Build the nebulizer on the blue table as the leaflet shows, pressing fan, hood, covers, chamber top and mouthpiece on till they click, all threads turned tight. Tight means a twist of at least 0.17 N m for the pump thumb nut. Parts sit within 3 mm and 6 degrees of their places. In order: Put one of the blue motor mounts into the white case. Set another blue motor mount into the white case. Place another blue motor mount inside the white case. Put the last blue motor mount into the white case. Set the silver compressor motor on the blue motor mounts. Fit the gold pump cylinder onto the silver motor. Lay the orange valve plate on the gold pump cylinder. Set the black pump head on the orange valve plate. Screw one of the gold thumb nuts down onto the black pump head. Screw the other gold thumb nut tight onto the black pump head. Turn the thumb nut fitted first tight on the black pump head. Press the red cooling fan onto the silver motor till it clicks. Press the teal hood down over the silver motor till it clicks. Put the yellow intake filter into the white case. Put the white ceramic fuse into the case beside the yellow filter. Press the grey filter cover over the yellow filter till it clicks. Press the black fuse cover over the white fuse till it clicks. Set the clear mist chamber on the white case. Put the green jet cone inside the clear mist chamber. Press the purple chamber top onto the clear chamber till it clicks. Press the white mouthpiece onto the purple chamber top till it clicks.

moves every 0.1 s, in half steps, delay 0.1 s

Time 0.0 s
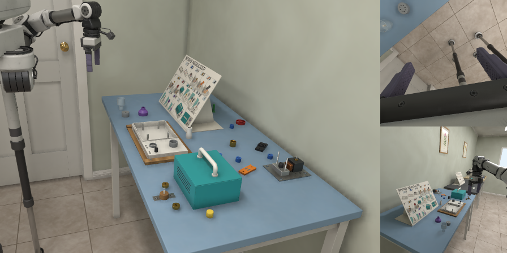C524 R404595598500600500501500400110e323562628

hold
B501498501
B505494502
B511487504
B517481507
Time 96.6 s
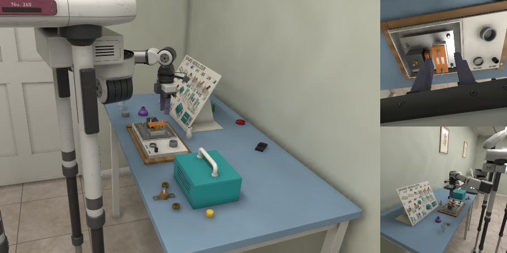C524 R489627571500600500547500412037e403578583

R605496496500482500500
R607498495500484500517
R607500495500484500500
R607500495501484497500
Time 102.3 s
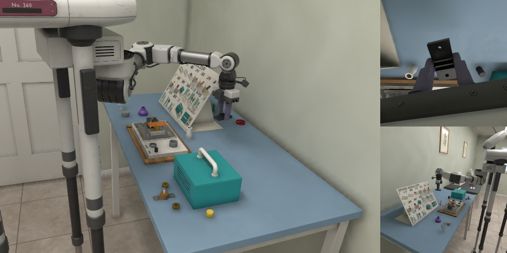C524 R538629566500600501554500416033e450574594

R392500496498526501500
R409500496498520501500
R431500499498514501500
R463500500
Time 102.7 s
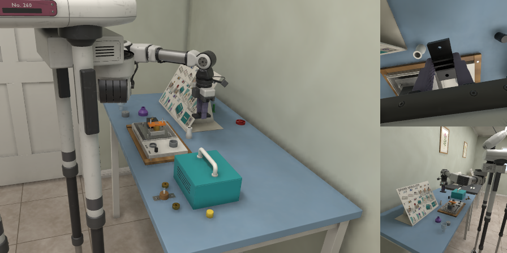C524 R518629565500600500540500408033e431575593

hold
hold
R500502500
B499501500
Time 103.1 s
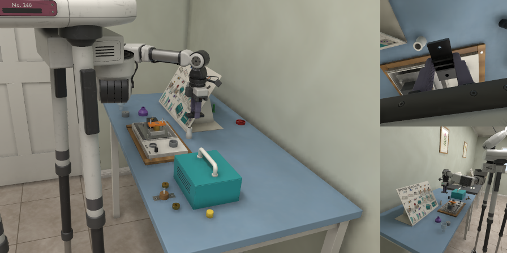C524 R515629565500600500538500408033e429575593

B494505500
B486513500
B475522500
B467530500
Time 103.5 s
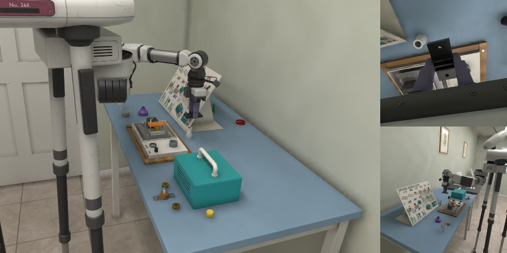C524 R510629566500600500538500408033e422575594

B461535500
B459537499
B461535499
B466531500
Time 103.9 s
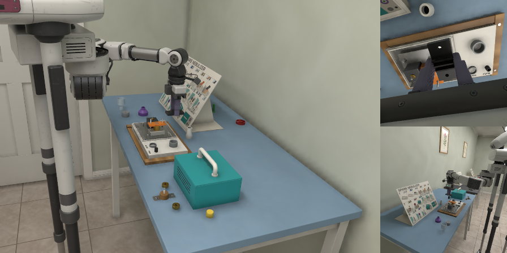C524 R488629570500600500538500408033e400575598

B474524500
B483515500
R502500499501502502500
hold
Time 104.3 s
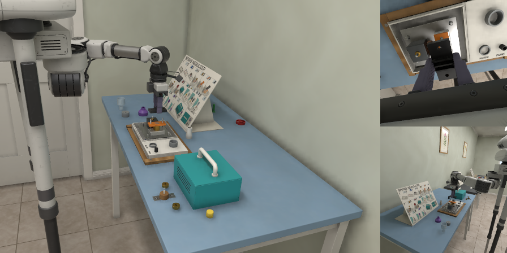C524 R475629572500600499538499407033e389575600

hold
hold
hold
R500500500
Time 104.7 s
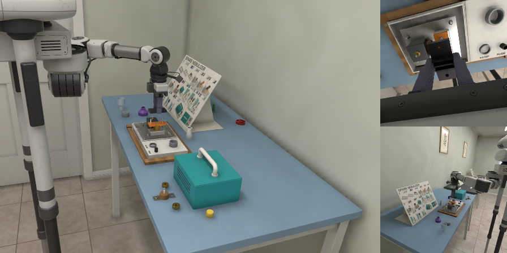C524 R475629572500600500537500407033e390575600

hold
hold
hold
R499510498
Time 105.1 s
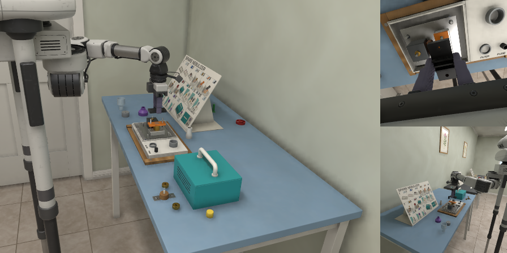C524 R475629572500600500537500407033e390575600

R498520497
R498526497500502500500
R499526498
R500522500
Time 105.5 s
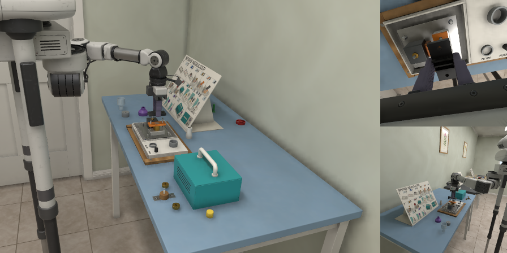C524 R475634571499600500536500407033e390577600

R500516500
R500516500
R500516500
R500510500
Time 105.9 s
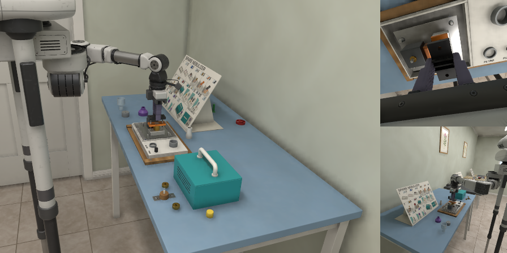C524 R475637571499600500536500407033e390579600

hold
hold
R500512500
R500522500
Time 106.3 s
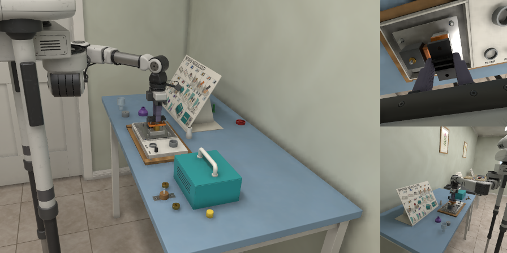C524 R475639571500600500536500407033e390580600

R500522500
R500514500
R500508500
hold
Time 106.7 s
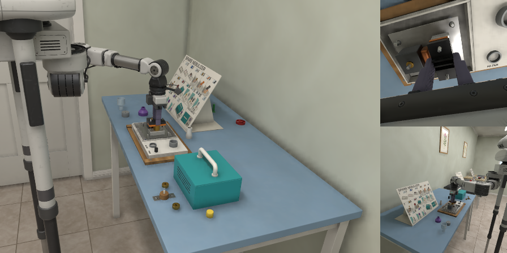C524 R475642571500600500536500407033e390581600

hold
R500502500500500500510
R500500500500500500508
hold
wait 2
